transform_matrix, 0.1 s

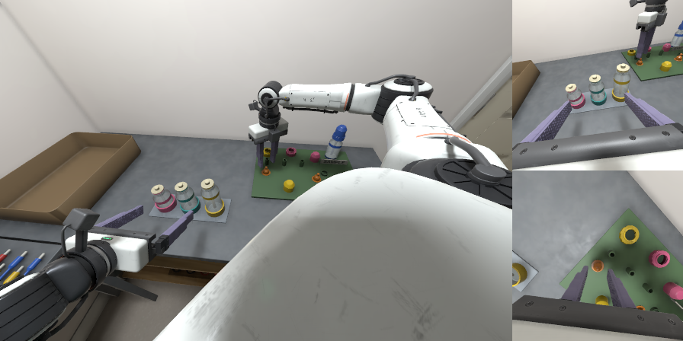R 433 -451 73, 0 0 -100, -31 -95 0, 46. L 458 -65 133, 48 -66 -57, -81 -59 0, 128. Base. Head -47 45. Camera 125 -59 527, 48 -51 -71, -73 -68 0
right matrix: 0.952 -0.306 0.004 0.433 -0.306 -0.952 0.002 -0.451 0.003 -0.003 -1.000 0.073; gripper: 0.046
left matrix: 0.339 -0.807 0.484 0.458 -0.461 -0.591 -0.662 -0.065 0.820 0.002 -0.573 0.133; gripper: 0.128
base: 0.000 0.000 0.000
head: -0.822 0.793

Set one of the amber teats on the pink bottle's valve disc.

right matrix: 0.952 -0.306 0.004 0.433 -0.306 -0.952 0.001 -0.451 0.004 -0.002 -1.000 0.070
left matrix: 0.340 -0.807 0.483 0.458 -0.461 -0.591 -0.662 -0.065 0.820 0.002 -0.573 0.133
head: -0.820 0.793
